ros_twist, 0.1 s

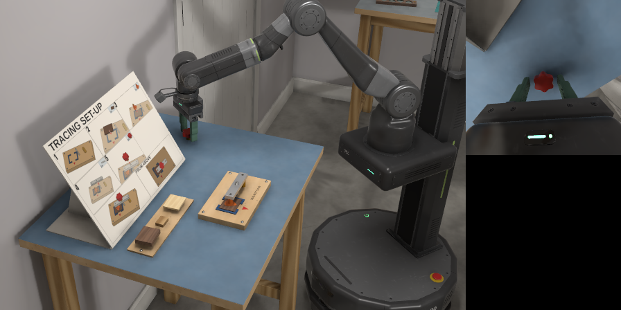R 673 -232 23, 0 0 -100, 4 -100 0, 56. Base. Camera 1332 1294 1030, -39 -74 -55, -88 47 0

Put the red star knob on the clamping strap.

twist: {linear: {x: 0.000, y: 0.000, z: 0.000}, angular: {x: 0.00, y: 0.00, z: 0.00}}
gripper: {position: 0.027}
cmd_vel: {linear: {x: 0.000, y: 0.000}, angular: {z: 0.00}}
